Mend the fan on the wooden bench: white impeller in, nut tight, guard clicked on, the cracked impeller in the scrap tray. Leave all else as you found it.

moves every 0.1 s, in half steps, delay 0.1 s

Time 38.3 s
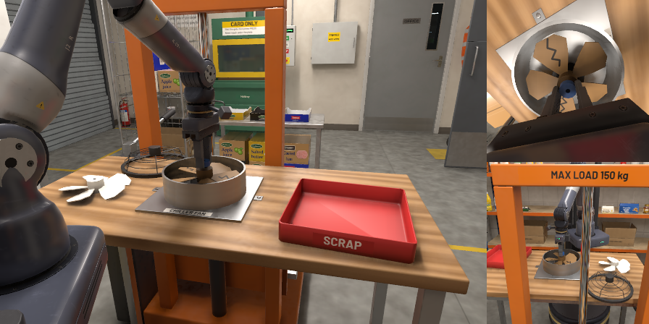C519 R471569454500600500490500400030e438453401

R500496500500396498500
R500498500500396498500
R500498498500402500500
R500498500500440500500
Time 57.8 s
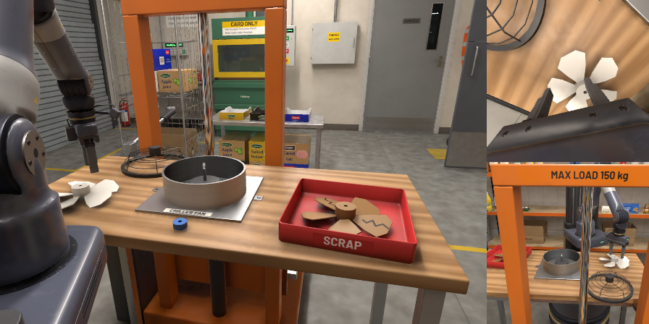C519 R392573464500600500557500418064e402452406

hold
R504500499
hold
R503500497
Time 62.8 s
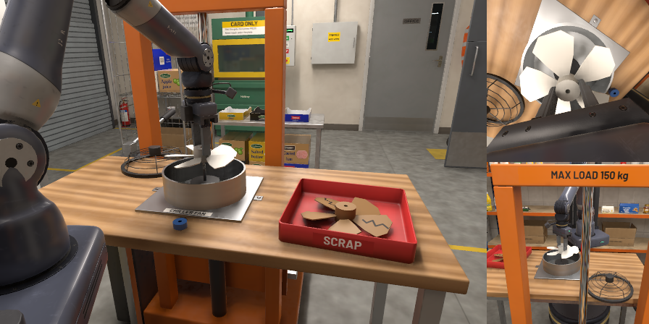C519 R471560454500600500553500415043e435450397

hold
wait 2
R498500500
hold
hold
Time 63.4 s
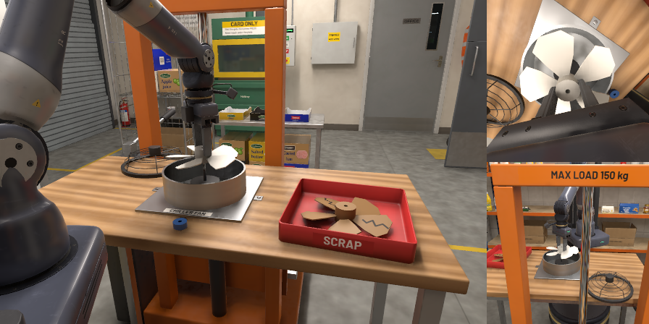C519 R471560454500600500554500416043e435450397

R498498499
hold
hold
R501502498
R501508498
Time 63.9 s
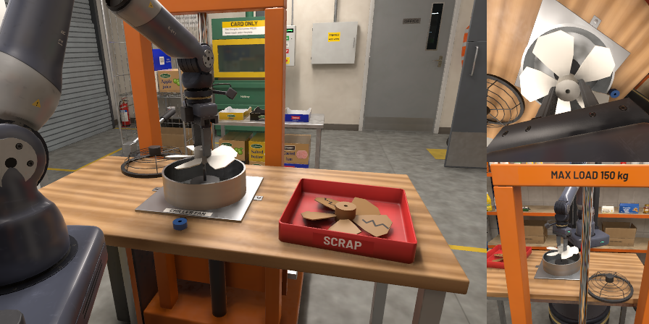C519 R471560454500600500554500416043e435450397

R500514498
R500518498
R500512498
hold
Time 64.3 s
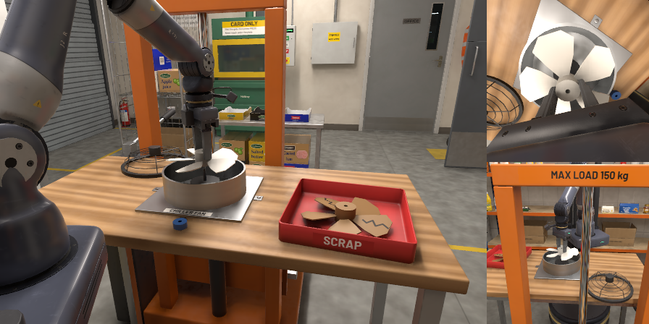C519 R471564454500600500554500416043e436451398

hold
R495506497
R495514495
R499512496
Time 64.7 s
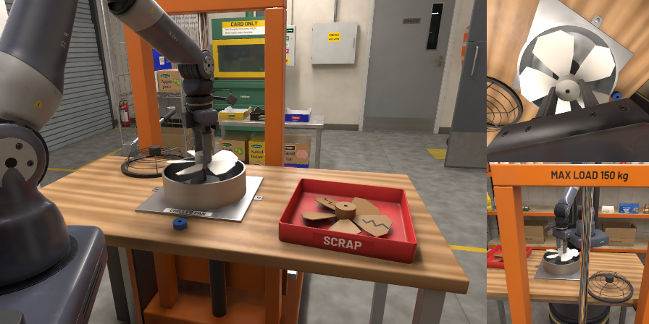C519 R471565454501600500553500416043e436451399

R504506499
R500502500
R494504500
R497504497
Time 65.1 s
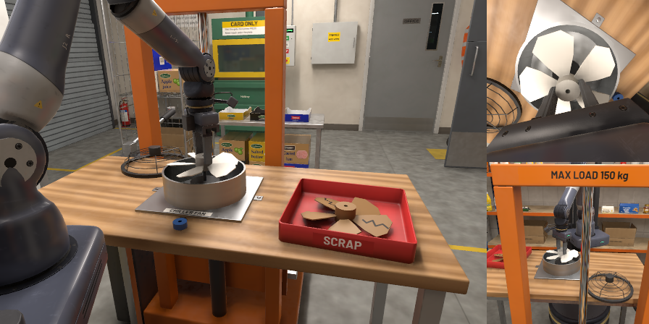C519 R471566454500600500554500416043e436452399

R505502495
R503502495
R500504498
R498504499
